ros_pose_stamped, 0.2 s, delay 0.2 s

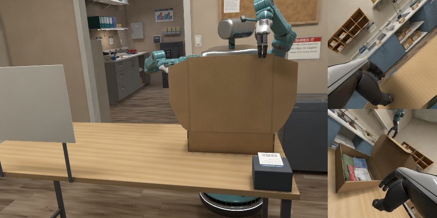R 374 -311 242, 21 16 -96, 76 59 26, 36, tips 15 22 124, 21 72 125, 4 72 125. L 663 121 429, 2 -1 -100, -100 0 -2, 51, tips 15 -14 124, 21 -79 125, 4 -80 125. Base. Camera 1844 25 536, -93 -25 -27, -24 97 -7
right_pose: {position: {x: 0.3735, y: -0.3114, z: 0.2424}, orientation: {x: 0.438, y: 0.889, z: 0.118, w: 0.059}}
right_gripper: {position: 0.0355}
right_thumb: {thumb_x: 0.0148, thumb_y: 0.0216, thumb_z: 0.1245}
right_index: {index_x: 0.0211, index_y: 0.0720, index_z: 0.1255}
right_middle: {middle_x: 0.0040, middle_y: 0.0722, middle_z: 0.1253}
left_pose: {position: {x: 0.6626, y: 0.1205, z: 0.4293}, orientation: {x: -0.706, y: 0.708, z: -0.010, w: 0.004}}
left_gripper: {position: 0.0506}
left_thumb: {thumb_x: 0.0146, thumb_y: -0.0140, thumb_z: 0.1241}
left_index: {index_x: 0.0206, index_y: -0.0790, index_z: 0.1251}
left_middle: {middle_x: 0.0039, middle_y: -0.0803, middle_z: 0.1252}
base: {forward: 0.0000, left: 0.0000, turn_left: 0.000}

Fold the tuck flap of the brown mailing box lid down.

right_pose: {position: {x: 0.3740, y: -0.3112, z: 0.2424}, orientation: {x: 0.438, y: 0.889, z: 0.118, w: 0.059}}
right_gripper: {position: 0.0358}
right_thumb: {thumb_x: 0.0150, thumb_y: 0.0215, thumb_z: 0.1245}
right_middle: {middle_x: 0.0040, middle_y: 0.0723, middle_z: 0.1252}
left_pose: {position: {x: 0.6638, y: 0.1207, z: 0.4150}, orientation: {x: -0.706, y: 0.708, z: -0.009, w: 0.006}}
left_gripper: {position: 0.0486}
left_thumb: {thumb_x: 0.0157, thumb_y: -0.0131, thumb_z: 0.1245}
left_index: {index_x: 0.0215, index_y: -0.0779, index_z: 0.1256}
left_middle: {middle_x: 0.0039, middle_y: -0.0787, middle_z: 0.1257}
base: {forward: 0.0000, left: -0.0002, turn_left: 0.000}
